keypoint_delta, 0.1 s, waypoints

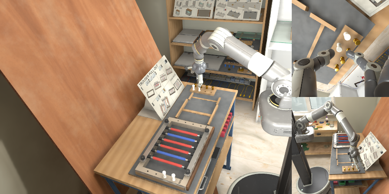R 250 1101 1677, 0 100 5, -2 -5 100, 28, tips 0 -27 175, 30 125 157, 0 25 178, -30 125 157. Base. Camera 2060, -7 58 81, 99 12 0

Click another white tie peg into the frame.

R501509501500499504500500495t500500500i500500500m500500500r500499500 B500500500
